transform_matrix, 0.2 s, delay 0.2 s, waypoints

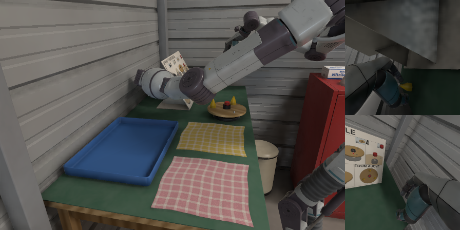R 688 -212 1042, 0 0 -100, 97 -23 0, 45, tips 21 26 153, 30 91 154, 6 91 154. L 954 210 861, 70 -23 -68, 7 96 -26, 24, tips 21 -27 153, 22 -89 155, 8 -54 92. Base. Camera -223 1027 1290, 72 -58 -38, -64 -77 -3
right matrix: 0.232 0.973 -0.001 0.688 0.973 -0.232 -0.001 -0.212 -0.001 -0.001 -1.000 1.042; gripper: 0.045; thumb: 0.021 0.026 0.153; index: 0.030 0.091 0.154; middle: 0.006 0.091 0.154
left matrix: -0.712 0.069 0.699 0.954 -0.132 0.964 -0.230 0.210 -0.690 -0.256 -0.677 0.861; gripper: 0.024; thumb: 0.021 -0.027 0.153; index: 0.022 -0.089 0.155; middle: 0.008 -0.054 0.092
base: 0.000 0.000 0.000

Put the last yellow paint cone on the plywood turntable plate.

right matrix: 0.227 0.974 -0.004 0.687 0.974 -0.227 -0.002 -0.213 -0.003 -0.004 -1.000 1.043
left matrix: -0.710 0.064 0.701 0.959 -0.134 0.965 -0.224 0.203 -0.691 -0.252 -0.677 0.855; middle: 0.008 -0.055 0.093
base: 0.000 0.000 -0.001
